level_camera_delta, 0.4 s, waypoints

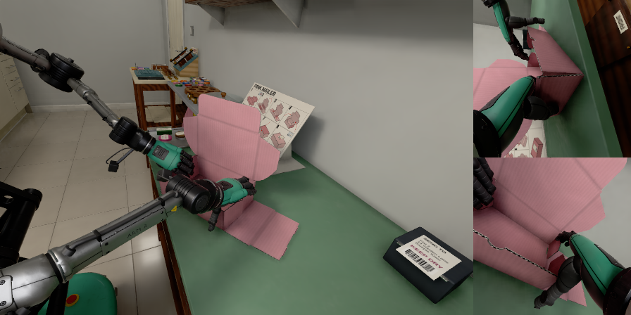R 17 408 451, 19 95 25, 54 -32 78, 96, tips 15 -26 115, 21 119 116, 4 123 115, -12 120 113, -28 114 95. L -147 419 621, 36 75 56, -84 0 54, 16, tips 15 -40 125, 21 -72 125, 4 -69 126, -13 -66 122, -28 -62 109. Base. Camera 457, 5 49 87, 100 -9 0

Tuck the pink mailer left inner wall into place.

R498514498495500505500t500500499i500500500m500477507r500500499l500503497 L501502502500500501484t504469483i499518495m500510496r501506498l500497500 B500500500
